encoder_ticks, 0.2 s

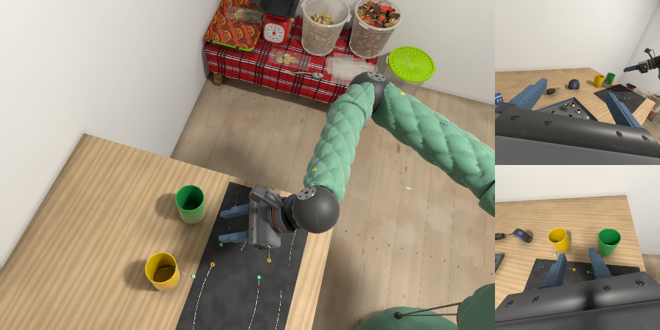R joints 76 39 -64 126 41 -88 -121, 753 -54 987, 78 18 -60, 26 -96 5, 42. L joints 4 46 35 124 -83 61 -24, 626 509 1025, 77 -63 -7, -63 -77 -2, 110. Torso joints 479. Camera 650 242 1818, 11 -48 -87, -96 -29 4
2917,2492,1322,3481,2520,1045,674,42,2096,2566,2441,3461,1109,2747,1775,110,479

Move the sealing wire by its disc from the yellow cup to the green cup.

2925,2416,1303,3434,2545,984,718,42,2096,2567,2441,3462,1109,2747,1775,110,479
